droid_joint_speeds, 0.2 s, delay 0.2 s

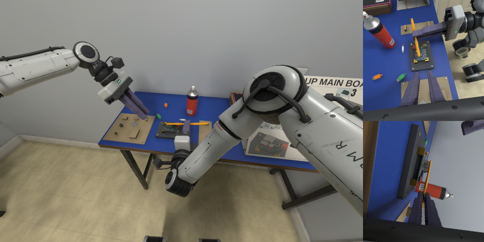R joints 96 -13 -140 104 -156 103 -128, 534 -10 848, 99 -9 -14, 14 9 99, 7. L joints 94 45 -94 76 123 -76 113, 537 169 900, -5 -53 -85, -100 9 0, 21. Torso joints 279. Base. Head 2 45. Camera 151 3 1251, 71 2 -71, 4 -100 0

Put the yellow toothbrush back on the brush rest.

[0.01, 0.00, 0.01, 0.02, 0.01, 0.00, 0.00, 1.00, 0.00, 0.00, 0.00, 0.00, 0.00, 0.00, 0.00, 0.84, -0.001, 0.000, 0.000, 0.00, 0.00, 0.00]
